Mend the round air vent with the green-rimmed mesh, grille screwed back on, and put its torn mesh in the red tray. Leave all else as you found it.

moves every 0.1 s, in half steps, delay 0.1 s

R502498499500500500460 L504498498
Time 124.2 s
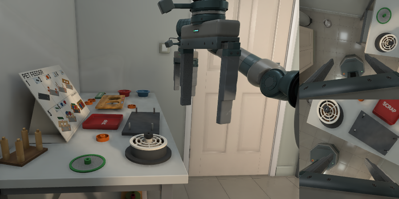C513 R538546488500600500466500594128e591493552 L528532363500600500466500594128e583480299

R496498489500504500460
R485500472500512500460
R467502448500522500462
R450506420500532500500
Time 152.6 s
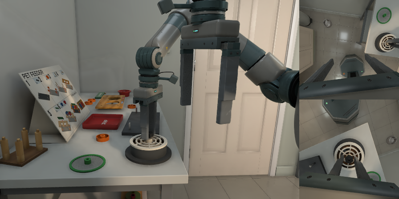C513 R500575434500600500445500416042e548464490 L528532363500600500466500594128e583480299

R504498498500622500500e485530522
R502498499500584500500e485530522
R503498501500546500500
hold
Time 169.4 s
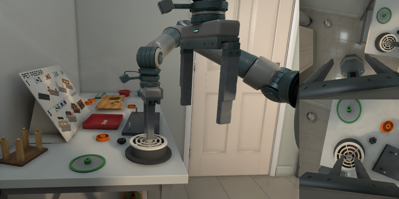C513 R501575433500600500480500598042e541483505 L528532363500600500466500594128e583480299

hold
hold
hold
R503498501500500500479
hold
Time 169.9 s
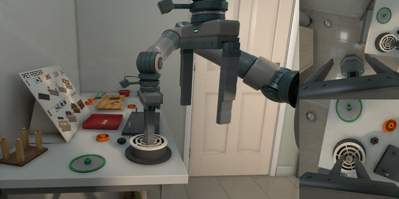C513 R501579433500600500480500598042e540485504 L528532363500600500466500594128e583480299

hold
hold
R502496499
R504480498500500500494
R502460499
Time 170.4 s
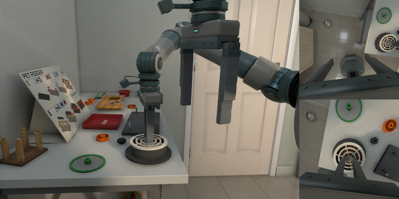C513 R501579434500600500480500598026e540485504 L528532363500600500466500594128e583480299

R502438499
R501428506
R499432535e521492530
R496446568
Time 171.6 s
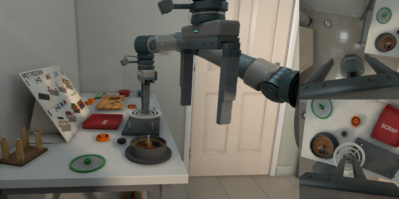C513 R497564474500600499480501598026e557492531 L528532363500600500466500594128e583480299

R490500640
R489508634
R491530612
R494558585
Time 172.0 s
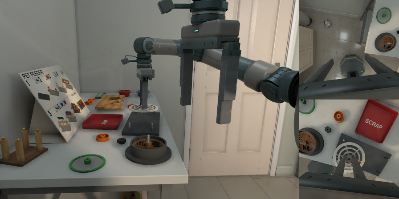C513 R495565496500600499480501598026e565501542 L528532363500600500466500594128e583480299

R497582549
R499592523e500542512
R501582506
R503564501
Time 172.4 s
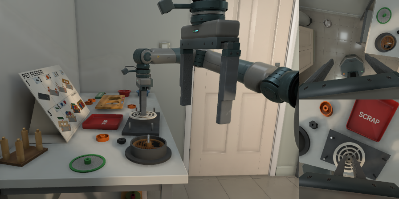C513 R494578505501600500480500598026e568509546 L528532363500600500466500594128e583480299

R502546499
R504532498
R504518498
hold
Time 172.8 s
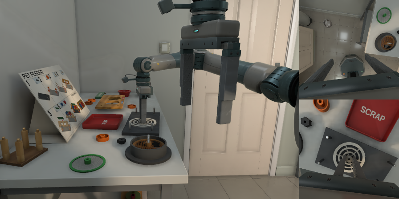C513 R494586505500600500480500598026e568512547 L528532363500600500466500594128e583480299

R503510501
hold
hold
R503506501
R503500501
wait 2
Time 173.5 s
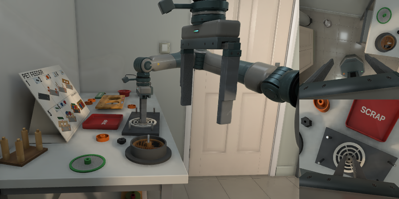C513 R494586505500600500480500598026e568512547 L528532363500600500466500594128e583480299

hold
R502500499500500500511
hold
hold
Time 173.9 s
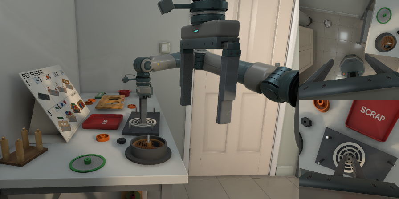C513 R494586505500600500480500598032e568512547 L528532363500600500466500594128e583480299

hold
R503496501
R503480501
R504458498
R503426494
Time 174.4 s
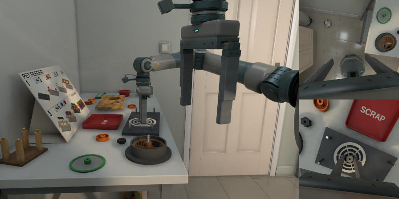C513 R494585505500600500480500598037e568512547 L528532363500600500466500594128e583480299

R505408484
R507418451499500503500
R509442413499500507500e479460475
R513470381499500510500e471460468
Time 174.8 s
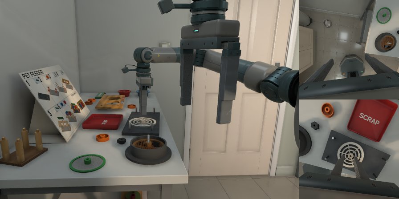C513 R494573503499600500480500598037e568508546 L528532363500600500466500594128e583480299

R514486367499500510500e464458460
R515496362497500511500
R516498359497500511500
R516500359497500511500
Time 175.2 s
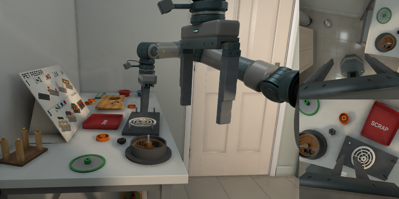C513 R495570483494600499480499598037e563500540 L528532363500600500466500594128e583480299

R516498359495500512500
R516500359494500510500e448452426
R514500360494500510500e447456420
R515500364496500509500e447458415
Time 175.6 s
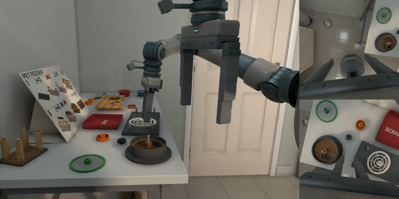C513 R497570460488599498481499598037e556491529 L528532363500600500466500594128e583480299

R513500374497500511500
R513498395
R509498420497500506500
R508498452
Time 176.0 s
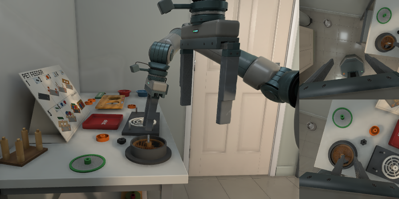C513 R499570439482598497481499598037e548484516 L528532363500600500466500594128e583480299

hold
R502498492
hold
hold
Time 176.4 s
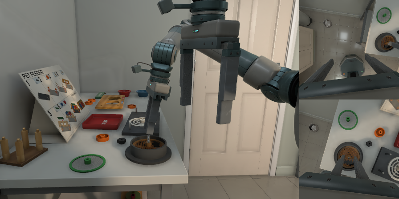C513 R500570433481598496481500598037e546482511 L528532363500600500466500594128e583480299

hold
R502512499
R502528499
R502544499
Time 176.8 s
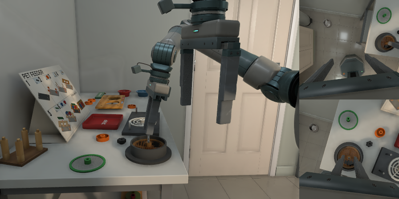C513 R500571433481598496481500598037e546482511 L528532363500600500466500594128e583480299

R502550499
R502550499
R504542498
R504528498
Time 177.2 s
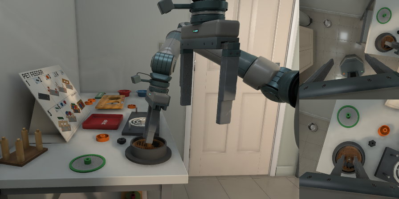C513 R499579433481598496481500598037e544485510 L528532363500600500466500594128e583480299

hold
R502502499
hold
hold
R503498501500500500479
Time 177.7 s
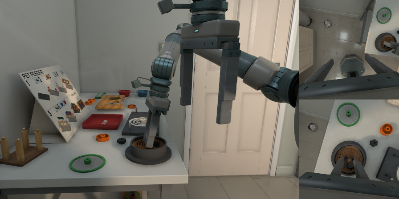C513 R500582433481598496481500598037e543486510 L528532363500600500466500594128e583480299

hold
hold
hold
R502488499
R502470499501500502494e504496503
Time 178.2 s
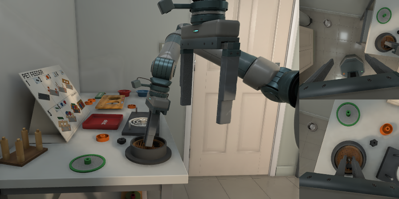C513 R500582433481598496481500598021e543486510 L528532363500600500466500594128e583480299

R502448499
R504432498
R499426503
R496424509500502500500
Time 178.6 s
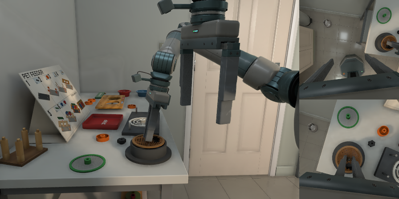C513 R500576433480598496481500598021e544484511 L528532363500600500466500594128e583480299

R480434529500506500500
R461452558500510500500
R442472586500514500500e517524543
R430486605500516500500e514534547
